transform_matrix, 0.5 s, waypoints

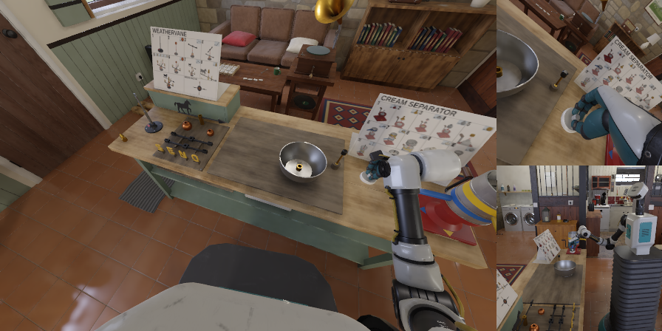R 492 -372 164, 0 1 -100, 98 -18 0, 6, tips 15 35 124, 24 57 125, 6 55 125, -10 41 59, -21 40 53. Base. Camera 84 9 677, 59 11 -80, 17 -99 -1
matrix: 0.179 0.984 0.003 0.492 0.984 -0.179 0.007 -0.372 0.008 0.002 -1.000 0.164; gripper: 0.006; thumb: 0.015 0.035 0.124; index: 0.024 0.057 0.125; middle: 0.006 0.055 0.125; ring: -0.010 0.041 0.059; little: -0.021 0.040 0.053
base: 0.000 0.000 0.000

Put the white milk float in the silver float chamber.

matrix: 0.528 0.849 0.004 0.492 0.849 -0.528 0.005 -0.483 0.007 0.001 -1.000 0.237; gripper: 0.000; thumb: 0.016 0.043 0.122; index: 0.023 0.052 0.123; middle: 0.006 0.052 0.124; ring: -0.010 0.042 0.056; little: -0.021 0.041 0.051
